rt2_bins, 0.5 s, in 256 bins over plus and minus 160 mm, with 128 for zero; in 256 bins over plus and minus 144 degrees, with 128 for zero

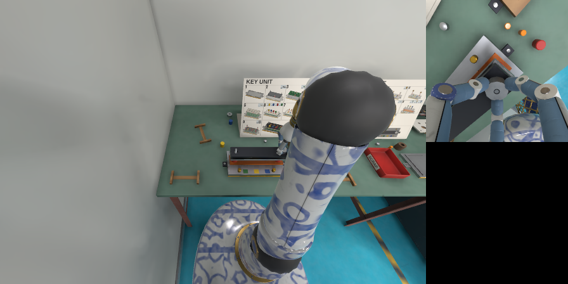R 411 -147 131, -1 0 -100, -97 -23 1, 25, tips 0 -21 146, 17 10 146, -18 11 146. Base. Camera 15 151 687, 61 0 -79, 0 -100 0

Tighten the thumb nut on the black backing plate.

0 128 128 128 128 128 117 203 128 117 132 141 136 135 115 137 135 128 128 128
